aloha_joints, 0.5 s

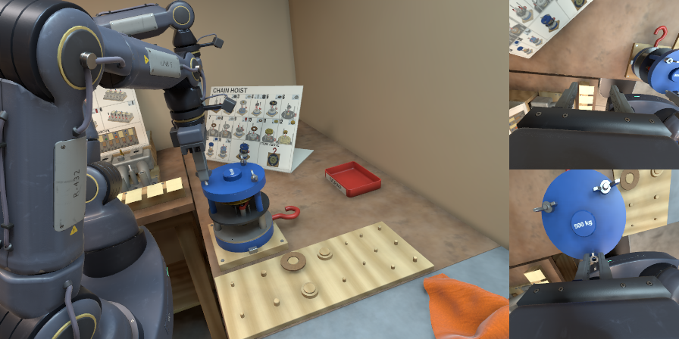R joints -43 31 14 93 -19 74 75, 321 85 217, 0 1 -100, -18 -98 -1, 15. L joints -7 -1 -11 87 -20 92 -5, 370 347 313, 0 0 -100, 1 -100 0, 62. Torso joints 458. Base. Camera 300 -563 525, 19 87 -45, 95 -28 -16
[-0.117, -0.009, -0.187, 1.518, -0.353, 1.601, -0.079, 0.56, -0.746, 0.543, 0.253, 1.622, -0.332, 1.299, 1.307, 0.13, 0.458, 0.000, 0.000, 0.000]

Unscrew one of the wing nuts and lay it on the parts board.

[-0.117, -0.008, -0.187, 1.517, -0.353, 1.601, -0.080, 0.56, -0.579, 0.331, 0.254, 1.879, -0.334, 1.223, 1.017, 0.00, 0.458, 0.000, 0.000, 0.000]
